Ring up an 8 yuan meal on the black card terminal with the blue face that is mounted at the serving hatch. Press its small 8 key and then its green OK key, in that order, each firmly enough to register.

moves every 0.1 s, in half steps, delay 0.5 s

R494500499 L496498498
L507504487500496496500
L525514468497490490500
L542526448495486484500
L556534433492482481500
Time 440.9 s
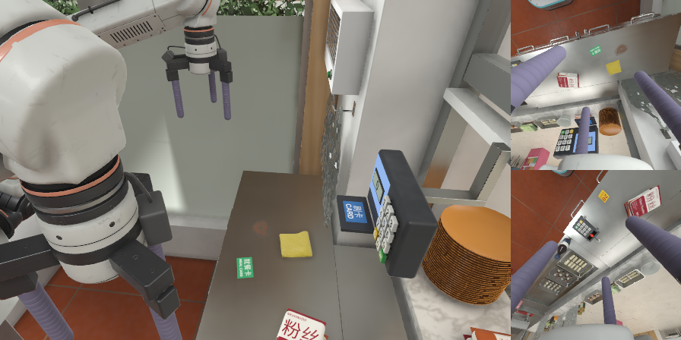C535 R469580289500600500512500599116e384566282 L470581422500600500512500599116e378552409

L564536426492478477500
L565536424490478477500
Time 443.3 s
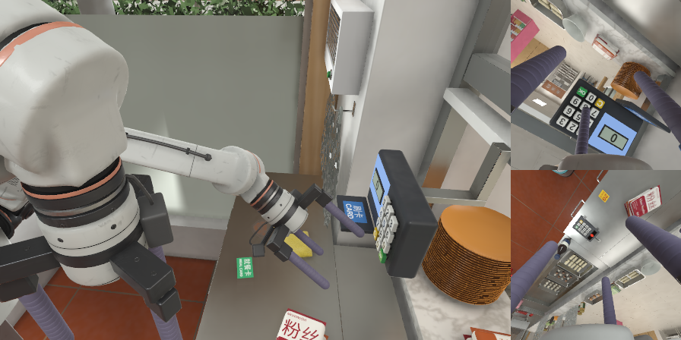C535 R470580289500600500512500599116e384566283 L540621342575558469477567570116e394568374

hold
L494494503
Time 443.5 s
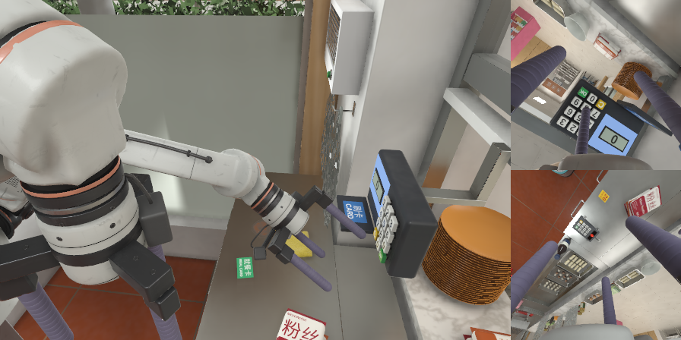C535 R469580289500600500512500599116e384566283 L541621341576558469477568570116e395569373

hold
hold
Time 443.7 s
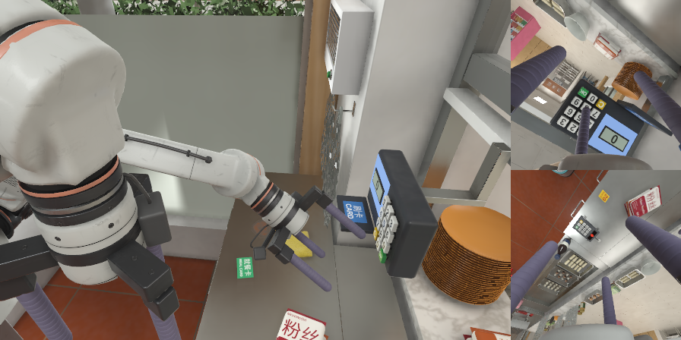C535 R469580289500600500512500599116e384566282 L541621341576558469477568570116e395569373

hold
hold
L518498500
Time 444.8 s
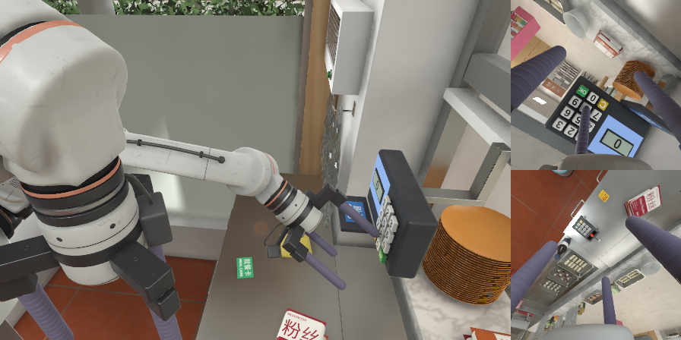C535 R470580289500600500512500599116e384566282 L548621341575558469477568570116e400575374

L472524476
L485528469e505512493
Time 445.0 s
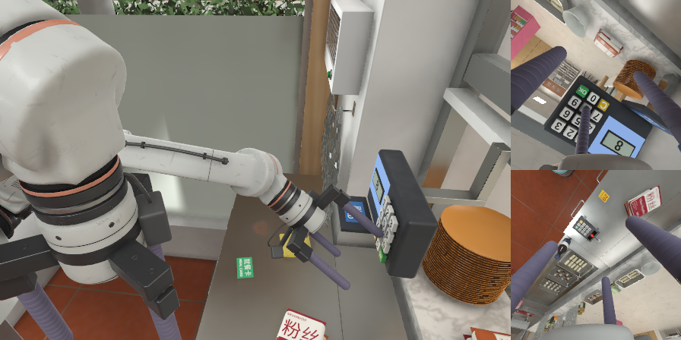C535 R469580289500600500512500599116e384566282 L549621341576558469477568570115e402577374

L498524474e516520495
L503516486e516520495
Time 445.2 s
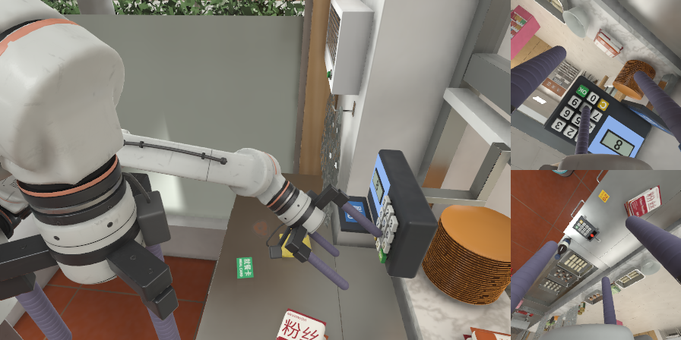C535 R469580289500600500512500599116e384566282 L547621341576557469477568570116e402576374

Le510514497
hold
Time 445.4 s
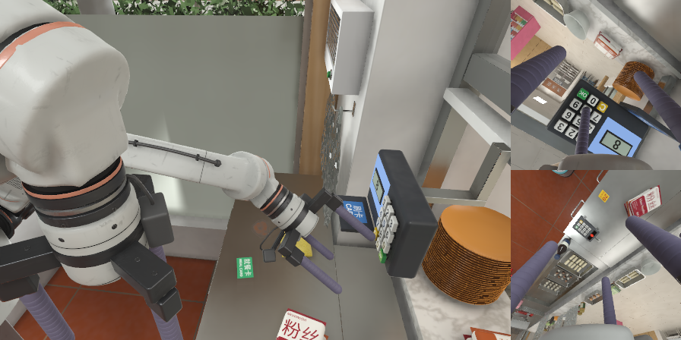C535 R470580289500600500512500599116e384566282 L544623339576557469477568570116e399573373

hold
hold
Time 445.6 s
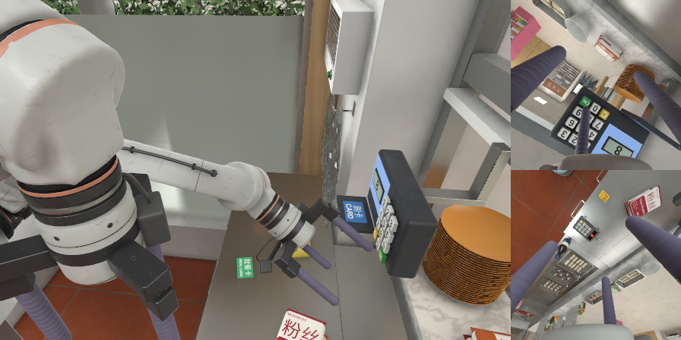C535 R469580289500600500512500599116e384566282 L543626336576557469477568570116e398573372

hold
L512498499
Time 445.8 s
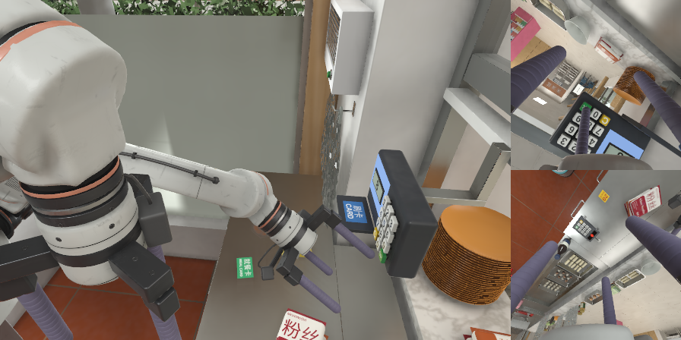C535 R470580289500600500512500599116e384565282 L544628335576558469477568570116e399574371

L526498498
L524500498
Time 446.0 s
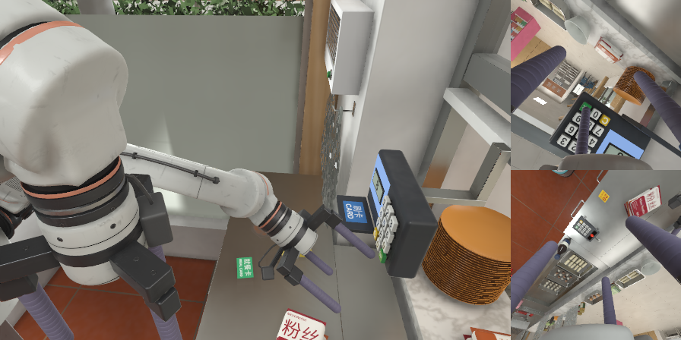C535 R469580289500600500512500599116e384566282 L544627335576558469477568570116e399574371

L512500501
L490500503
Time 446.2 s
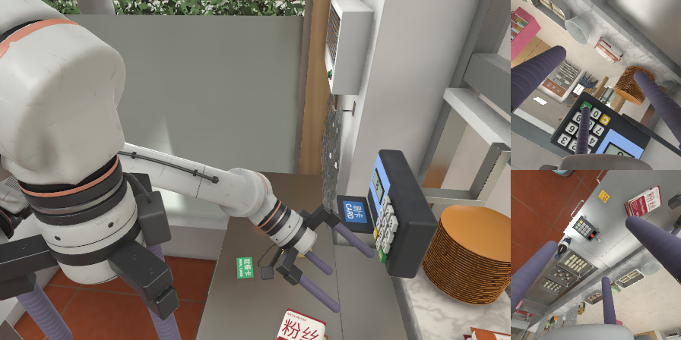C535 R469580289500600500512500599116e384566282 L544627335576557469477568570116e399574371

L466498505
L439492510
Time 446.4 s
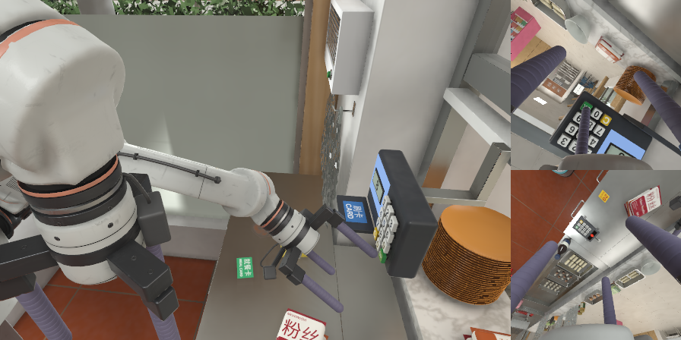C535 R469580289500600500512500599116e384566282 L547627334576558469477568570116e402578371

L417482511
L403474513
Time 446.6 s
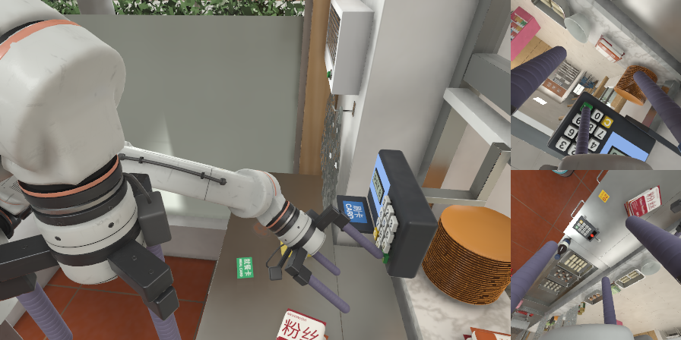C535 R469580289500600500512500599116e384566283 L548627334576557469477568570115e402578371

L399476513
L413482512e439454512
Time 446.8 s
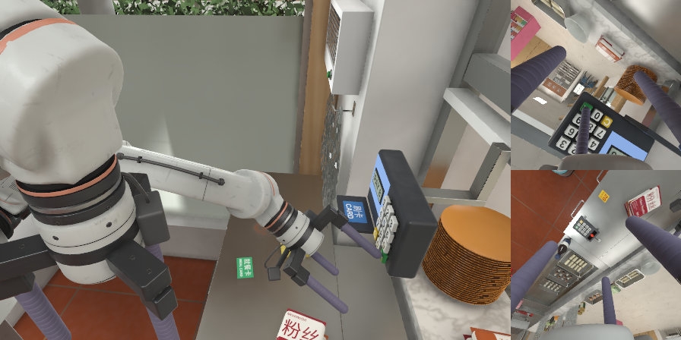C535 R469580289500600500512500599116e384566283 L546627334576557469477568570116e402578371

R498502500 L436488508e456470506
L466496505e480488502
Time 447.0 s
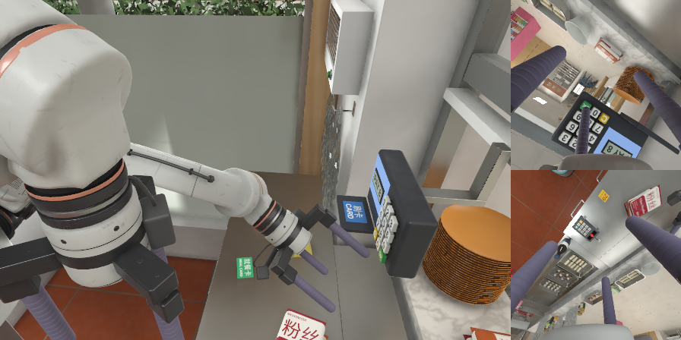C535 R470580289500600500512500599116e384566283 L540627335576557469477568570116e397571372

L488500503e498500498
L496500500e506504495
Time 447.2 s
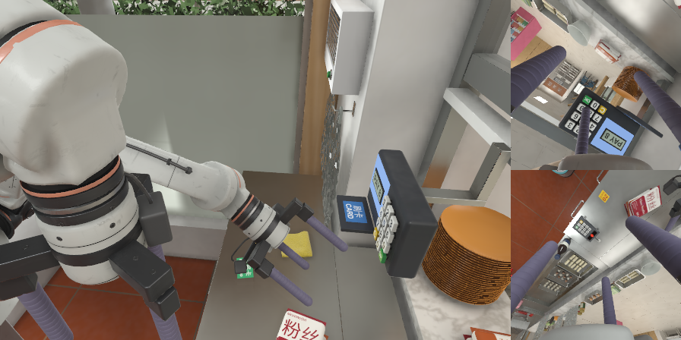C535 R469580289500600500512500599116e384566282 L529624336576557469478568570116e388563374

Le506504497
hold
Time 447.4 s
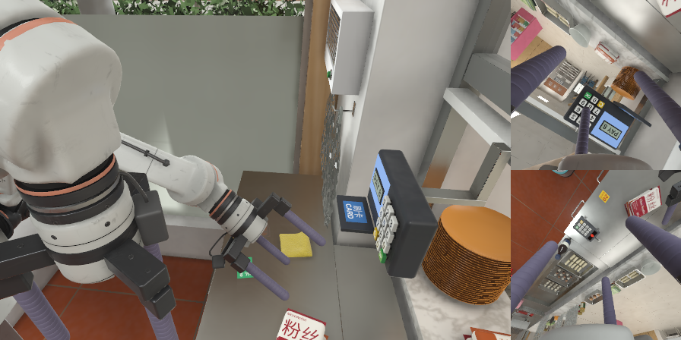C535 R469580289500600500512500599116e384566282 L520622337576557469478568570116e380557376

hold
L498498502
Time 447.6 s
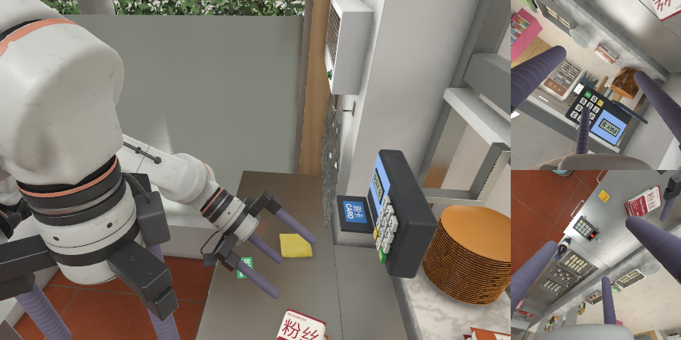C535 R469580289500600500512500599116e384566283 L517622338576557469477568570116e377555377

hold
hold
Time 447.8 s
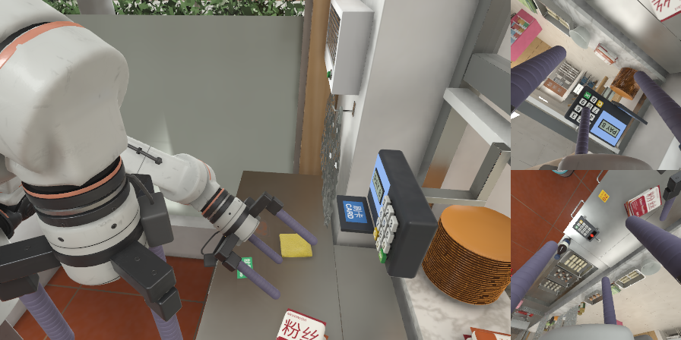C535 R470580289500600500512500599116e384566283 L518622338576557469477568570116e377555376

hold
hold
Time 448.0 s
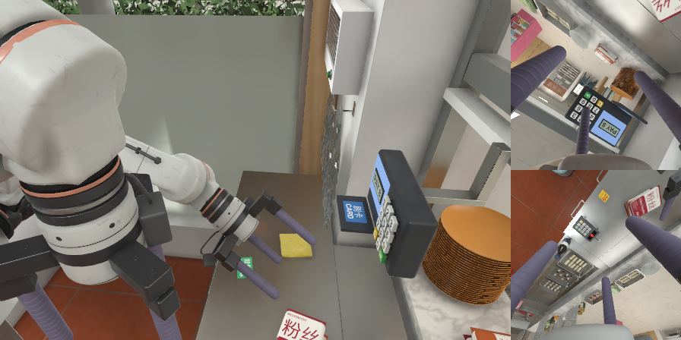C535 R469580289500600500512500599116e384566283 L517622338576557469477568570116e377555376

hold
hold
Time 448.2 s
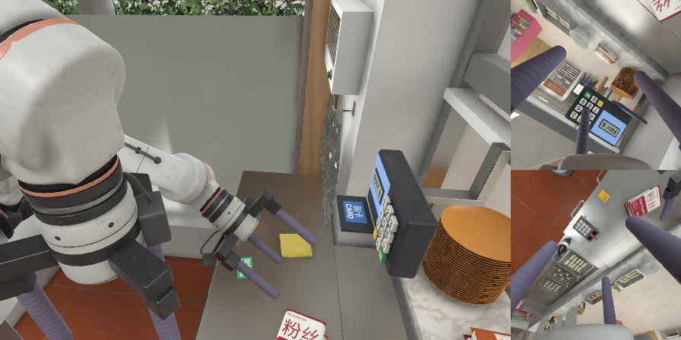C535 R469580289500600500512500599116e384566283 L517622338576557469477568570116e377555376

hold
hold
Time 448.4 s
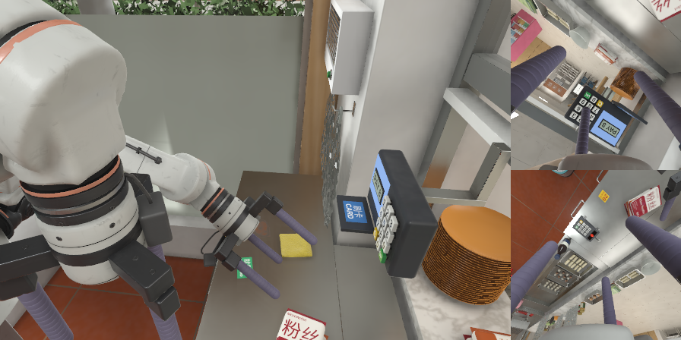C535 R469580289500600500512500599116e384566283 L518622338576558469477568570116e377555377

hold
hold
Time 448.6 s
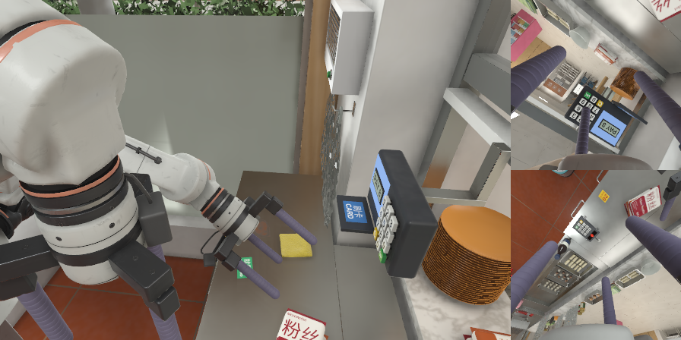C535 R469580289500600500512500599116e384566283 L518622338576558469477568570116e377555377

hold
hold
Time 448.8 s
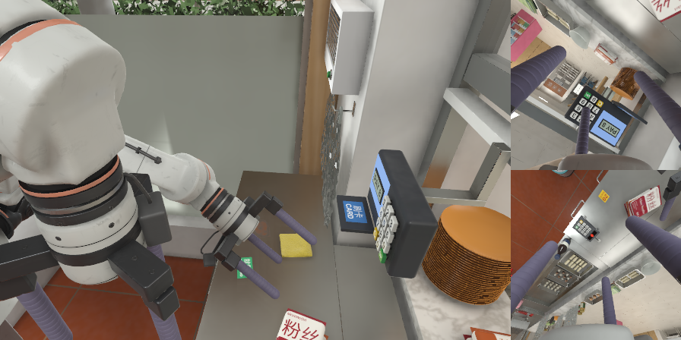C535 R469580289500600500512500599116e384566283 L517622338576558469477568570116e377555377

hold
hold
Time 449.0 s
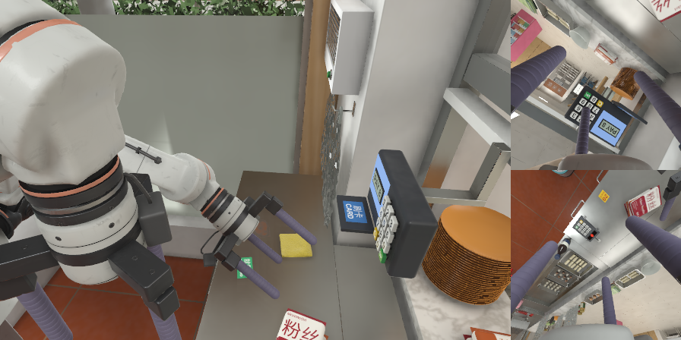C535 R469580289500600500512500599116e384566283 L518622338576558469477568570116e377555377

done
